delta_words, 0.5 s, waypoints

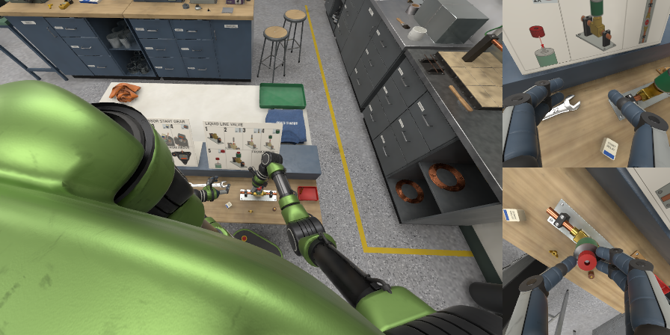R 43 886 324, 0 100 2, 71 -1 70, 28, tips 0 -23 146, 12 23 147, -12 21 147. L -165 886 352, 38 58 72, 89 0 -46, 65, tips 0 42 145, 12 -41 147, -12 -40 146. Base. Head 29 63. Camera 1818, 0 89 45, 100 0 0

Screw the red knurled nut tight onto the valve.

R right 1 up 1 near 2 tipnear 1 ccw 20 close 25t500515495i500488496m500487496 L right 0 open 1t500500500i500499500m500500500 B500500500
